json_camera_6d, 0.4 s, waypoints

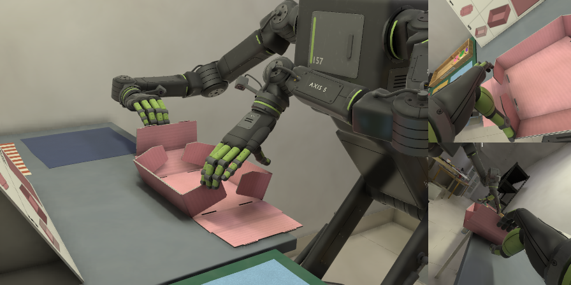R -138 -25 1234, 32 89 -33, 40 -44 -80, 47, tips 15 15 124, 21 78 125, 4 78 126, -13 79 122, -27 81 110. L 49 71 988, -1 94 33, 76 -21 62, 96, tips 15 36 107, 21 -131 106, 4 -130 108, -12 -131 104, -31 -125 83. Base. Camera 438, 3 -95 -31
{"right": {"position": [-0.138, -0.025, 1.234], "rotation": [0.860, -0.128, 0.495, 0.398, -0.441, -0.805], "gripper": 0.047, "thumb": [0.015, 0.015, 0.124], "index": [0.021, 0.078, 0.125], "middle": [0.004, 0.078, 0.126], "ring": [-0.013, 0.079, 0.122], "little": [-0.027, 0.081, 0.110]}, "left": {"position": [0.049, 0.071, 0.988], "rotation": [-0.654, -0.253, 0.713, 0.757, -0.210, 0.619], "gripper": 0.096, "thumb": [0.015, 0.036, 0.107], "index": [0.021, -0.131, 0.106], "middle": [0.004, -0.130, 0.108], "ring": [-0.012, -0.131, 0.104], "little": [-0.031, -0.125, 0.083]}, "base": [0.000, 0.000, 0.000]}

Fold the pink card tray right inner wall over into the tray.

{"right": {"position": [-0.138, -0.025, 1.234], "rotation": [0.860, -0.128, 0.495, 0.398, -0.441, -0.805], "gripper": 0.047, "thumb": [0.015, 0.015, 0.124], "index": [0.021, 0.077, 0.126], "middle": [0.004, 0.078, 0.125], "ring": [-0.013, 0.079, 0.122], "little": [-0.028, 0.081, 0.109]}, "left": {"position": [0.060, 0.073, 0.997], "rotation": [-0.655, -0.252, 0.713, 0.756, -0.213, 0.619], "gripper": 0.096, "thumb": [0.014, 0.036, 0.106], "index": [0.022, -0.129, 0.107], "middle": [0.004, -0.130, 0.108], "ring": [-0.012, -0.131, 0.104], "little": [-0.030, -0.125, 0.084]}, "base": [0.000, 0.000, 0.000]}
